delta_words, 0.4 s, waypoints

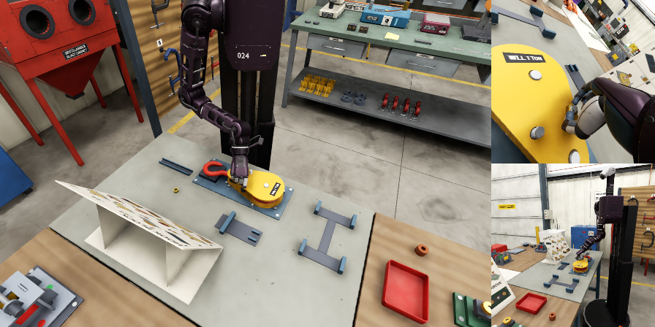R 6 726 618, 0 100 0, 3 0 -100, 7, tips 16 26 90, 16 53 92, 6 37 53, -8 36 47, -19 35 42. Base. Camera 787, 1 71 71, 100 -2 0

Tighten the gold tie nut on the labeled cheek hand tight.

R left 1 down 1 ccw 10 open 7t499495501i500505500m500500500r500499501l500500500 B500500500
